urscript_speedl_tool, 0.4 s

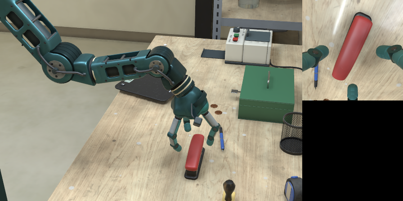R 91 720 1055, 7 99 7, -93 4 36, 81, tips 0 -49 152, 42 24 152, -42 24 152. Camera 809, -1 49 87, 100 3 0

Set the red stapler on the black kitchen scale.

speedl(in_tool([0.011, 0.008, 0.111, 0.12, 0.07, -0.04]), a=5)
rq_move(113)
set_thumb([0.000, 0.000, 0.000])
set_index([0.000, 0.000, 0.000])
set_middle([0.000, 0.000, 0.000])
